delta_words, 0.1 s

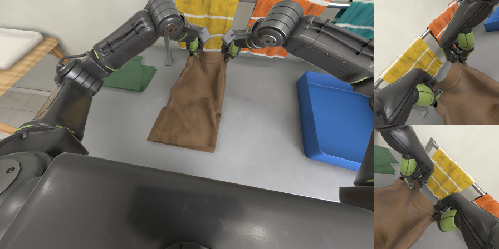R 153 315 456, -3 98 20, -24 -20 95, 0, tips 17 49 120, 26 58 126, 4 58 126, -12 51 121, -27 53 110. L 36 315 479, 10 98 18, -56 21 -80, 0, tips 23 -49 121, 21 -64 128, 5 -49 123, -13 -49 122, -28 -51 109. Base. Head 10 62. Camera 504, 0 88 47, 100 0 0

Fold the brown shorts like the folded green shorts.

R down 1 away 1t503523486i494480491m501489494r500500500l500500500 L away 1t497474484i499528488m500504497r500500500l500500500 B497500500
